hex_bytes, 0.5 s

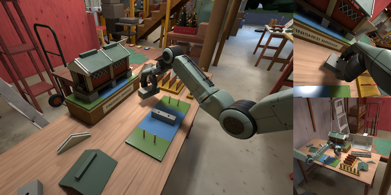R 21 423 657, 0 100 0, -61 0 79, 44, tips 19 24 148, 31 87 150, 8 87 150, -14 50 70. Base. Camera 508, 1 59 81, 100 -2 0

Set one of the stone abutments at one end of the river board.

70A6946DE80B7FFC6EBEA80080080080080080080080080080080B7ED800800800
